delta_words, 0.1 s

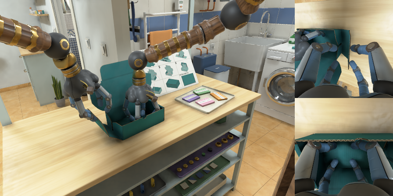R -49 496 787, 0 100 0, -99 0 14, 69, tips 0 -44 179, 44 0 179, 0 44 179, -44 0 179. L -219 376 667, 26 95 19, -11 23 -97, 65, tips 0 43 179, 43 0 179, 0 -42 179, -42 0 179. Base. Camera 1377, -2 44 90, 100 4 0

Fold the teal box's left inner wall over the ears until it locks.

R down 4 tipaway 0 open 3i502501500m500503500r497500501 L right 0 open 4t500502500i501500500m500498500r497500500 B500500500
